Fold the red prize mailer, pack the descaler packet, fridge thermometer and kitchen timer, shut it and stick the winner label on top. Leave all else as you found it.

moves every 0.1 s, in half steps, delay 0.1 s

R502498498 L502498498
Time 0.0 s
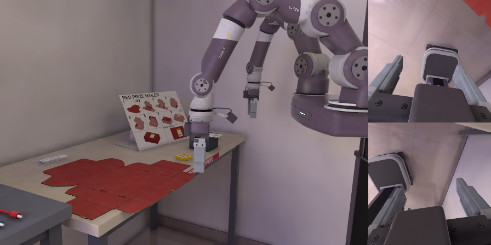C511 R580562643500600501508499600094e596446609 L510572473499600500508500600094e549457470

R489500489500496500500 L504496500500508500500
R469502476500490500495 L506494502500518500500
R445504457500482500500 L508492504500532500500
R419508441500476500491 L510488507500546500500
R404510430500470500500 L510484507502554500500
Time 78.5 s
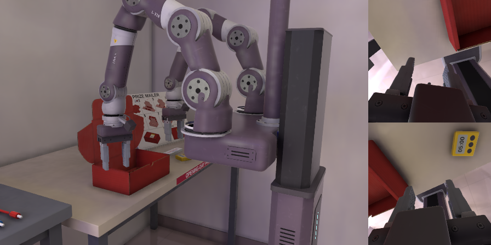C511 R489578581502600498573500568058e518461563 L447578484501600499588500548054e471457473

R566480602504540498506 L502488432500556502500
R564480602504540498500 L501490448500542502500
R564480602502538498507 L500494464500528500500
R566480604502538498500 L499498482498514500500
R566480602504538500505 L500500494498504500500
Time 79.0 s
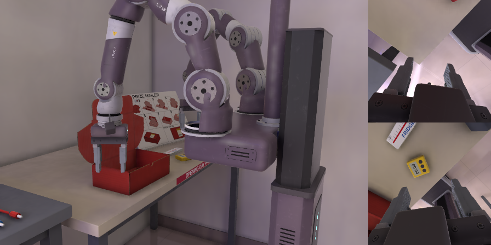C511 R507572609501600498593500537077e531459576 L447575468500600501600500503058e472454462

R560482592504536500500
R553484579504530498500
R540488561502522498500
R525492542502516498500
R513496521
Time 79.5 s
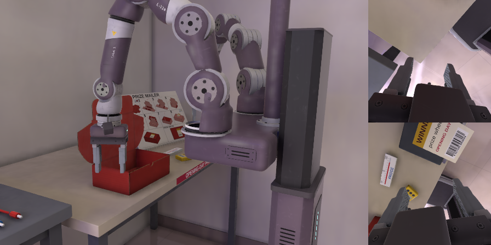C511 R521567633500600499600500508082e540462586 L447575467500600500600500502058e472454461

R506496506502502500503
hold
hold
R500500498
hold
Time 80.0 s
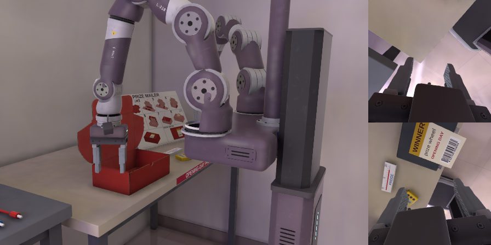C511 R523567636500600501600500504085e541463587 L447576467500600500600500502058e472454462

hold
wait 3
R504498498 L502498494
hold
L502500496
hold
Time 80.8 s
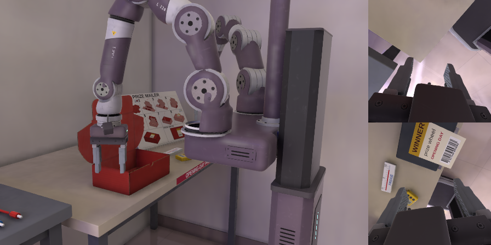C511 R523567636500600500600500504085e541463587 L447575466500600500600500502058e472454461

hold
hold
B501496500
B505487500
B510475500
B514463499
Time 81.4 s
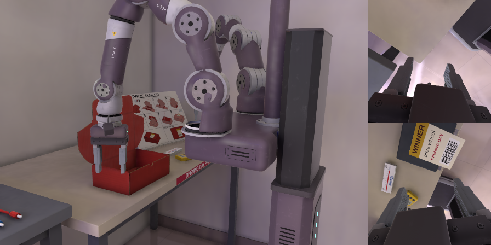C511 R523566638500600501600500504085e541463590 L448576468500600500600500502058e472454464

R503504508 B518454499
B520448499
B521445499
B521444500
B520448500
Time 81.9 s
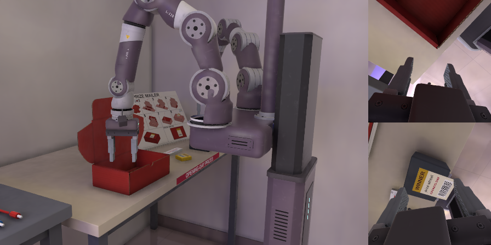C511 R528567666500600500600500504085e545463617 L452576497500600500600500501058e476454491

B518454499
B514463499
B510474500
B505487500
hold
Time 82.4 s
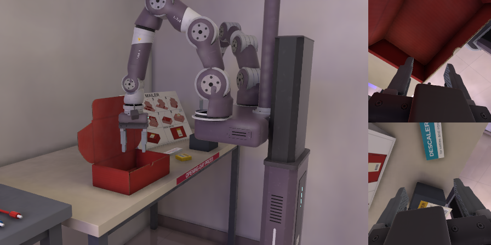C511 R532567691500600500600500504085e549462641 L455575522500600499600500501058e479454515

hold
hold
hold
hold
hold
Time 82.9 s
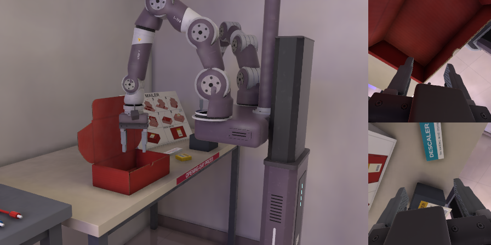C511 R532566691500600501600500504085e549463642 L455576522500600500600500501058e480454517

hold
R502498498
R506512506
R511528517
R514542529
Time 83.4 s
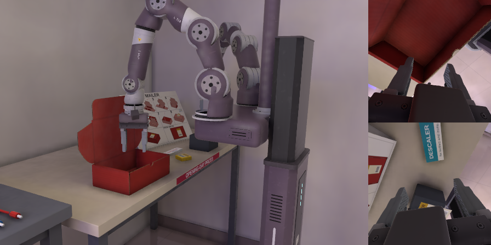C511 R532568692500600500600500504085e549464643 L455576522500600500600500501058e480454517

R520554537
R522556539
R520552535
R516542527
R511528519
